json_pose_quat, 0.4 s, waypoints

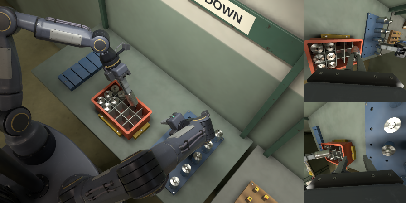R 462 -217 141, 0 56 -83, 0 -83 -56, 50. L 452 2 182, 0 -55 -83, 0 -83 55, 9. Base. Camera 79 -458 1138, 37 32 -87, 69 -72 3
{"right": {"position": [0.462, -0.217, 0.141], "rotation": [0.296, -0.955, 0.002, 0.001], "gripper": 0.050}, "left": {"position": [0.452, 0.002, 0.182], "rotation": [0.289, 0.957, -0.002, -0.001], "gripper": 0.009}, "base": [0.000, 0.000, 0.000]}

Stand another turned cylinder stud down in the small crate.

{"right": {"position": [0.470, -0.258, 0.124], "rotation": [0.138, -0.990, 0.000, 0.002]}, "left": {"position": [0.457, 0.005, 0.180], "rotation": [0.136, 0.991, -0.003, 0.001], "gripper": 0.000}}
